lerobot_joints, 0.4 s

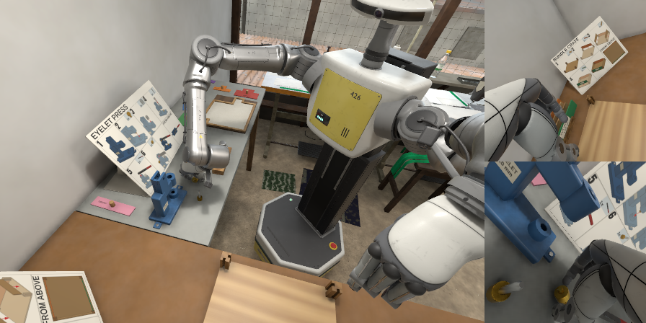R joints 93 37 -113 89 -108 83 -65, 590 -206 20, -23 -23 -95, 71 -71 0, 19, tips 14 26 134, 16 76 135, 7 47 80, -11 43 71. L joints 45 86 -11 127 82 -91 50, 547 392 388, 0 0 -100, -100 0 0, 22, tips 14 -24 134, 16 -78 135, 7 -47 80, -11 -43 72. Torso joints 697. Base. Camera 786 388 712, -42 -59 -69, -85 52 7
{"right_j1.pos": 93.1, "right_j2.pos": 36.8, "right_j3.pos": -113.3, "right_j4.pos": 89.3, "right_j5.pos": -107.9, "right_j6.pos": 83.3, "right_j7.pos": -65.2, "right_grip.pos": 19, "right_thumb_x.pos": 14.5, "right_thumb_y.pos": 25.7, "right_thumb_z.pos": 133.9, "right_index_x.pos": 15.9, "right_index_y.pos": 75.9, "right_index_z.pos": 135.1, "right_middle_x.pos": 7.1, "right_middle_y.pos": 46.7, "right_middle_z.pos": 79.5, "right_ring_x.pos": -10.8, "right_ring_y.pos": 43.1, "right_ring_z.pos": 71.4, "left_j1.pos": 45.1, "left_j2.pos": 86.3, "left_j3.pos": -10.6, "left_j4.pos": 127.4, "left_j5.pos": 81.9, "left_j6.pos": -91.2, "left_j7.pos": 50.5, "left_grip.pos": 21, "left_thumb_x.pos": 14.2, "left_thumb_y.pos": -23.9, "left_thumb_z.pos": 134.2, "left_index_x.pos": 16.1, "left_index_y.pos": -77.6, "left_index_z.pos": 135.1, "left_middle_x.pos": 6.9, "left_middle_y.pos": -46.5, "left_middle_z.pos": 79.9, "left_ring_x.pos": -10.7, "left_ring_y.pos": -43.4, "left_ring_z.pos": 71.5, "t1.pos": 696.7, "forward.pos": 0.0, "left.pos": 0.0, "turn_left.pos": 0.0}

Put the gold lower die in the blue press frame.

{"right_j1.pos": 93.0, "right_j2.pos": 36.2, "right_j3.pos": -113.4, "right_j4.pos": 88.3, "right_j5.pos": -107.3, "right_j6.pos": 83.9, "right_j7.pos": -66.0, "right_grip.pos": 17, "right_thumb_x.pos": 14.5, "right_thumb_y.pos": 28.2, "right_thumb_z.pos": 133.9, "right_index_x.pos": 15.9, "right_index_y.pos": 73.3, "right_index_z.pos": 135.1, "right_middle_x.pos": 6.9, "right_middle_y.pos": 47.0, "right_middle_z.pos": 79.3, "right_ring_x.pos": -10.8, "right_ring_y.pos": 43.1, "right_ring_z.pos": 71.5, "left_j1.pos": 45.1, "left_j2.pos": 86.2, "left_j3.pos": -10.5, "left_j4.pos": 127.3, "left_j5.pos": 81.9, "left_j6.pos": -91.2, "left_j7.pos": 50.5, "left_grip.pos": 22, "left_thumb_x.pos": 14.4, "left_thumb_y.pos": -23.7, "left_thumb_z.pos": 134.7, "left_index_x.pos": 15.5, "left_index_y.pos": -77.4, "left_index_z.pos": 135.4, "left_middle_x.pos": 6.8, "left_middle_y.pos": -46.7, "left_middle_z.pos": 79.6, "left_ring_x.pos": -10.7, "left_ring_y.pos": -43.4, "left_ring_z.pos": 71.6, "t1.pos": 696.7, "forward.pos": 0.0, "left.pos": 0.0, "turn_left.pos": 0.0}
